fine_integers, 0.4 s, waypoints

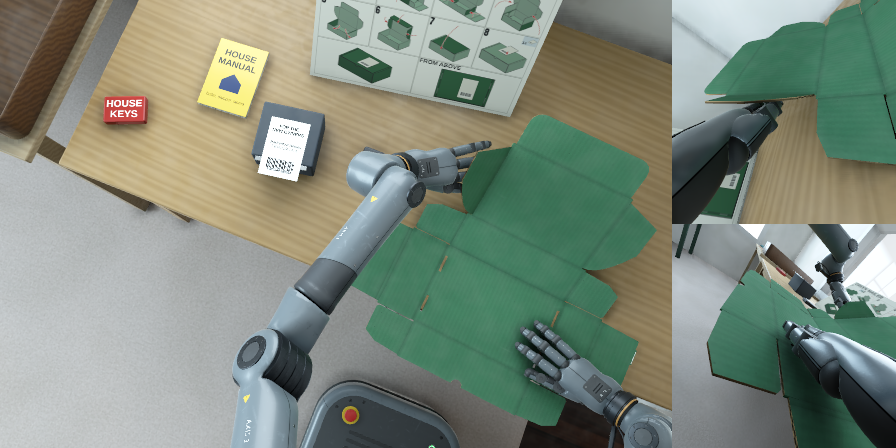R 435 -178 723, 8 25 -97, 39 88 26, 29, tips 58 103 74, 33 143 96, 6 155 99, -22 145 96. L 711 168 791, 31 -8 -95, -47 85 -23, 27, tips 55 -104 74, 33 -143 96, 6 -153 102, -22 -144 97. Base. Camera 379 252 1888, 15 6 -99, 37 -93 0
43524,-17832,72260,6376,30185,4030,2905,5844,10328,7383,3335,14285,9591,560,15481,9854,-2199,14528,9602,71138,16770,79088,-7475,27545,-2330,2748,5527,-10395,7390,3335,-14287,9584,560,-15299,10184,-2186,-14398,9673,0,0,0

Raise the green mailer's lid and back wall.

42873,-18469,70588,6389,30804,2853,1405,5824,10321,7386,3234,13374,10502,560,13971,11365,-1998,13218,10917,66698,14396,82975,-5160,28608,-3396,2819,5764,-10327,7369,3324,-14314,9542,560,-15431,10064,-2138,-14390,9686,-1,0,1
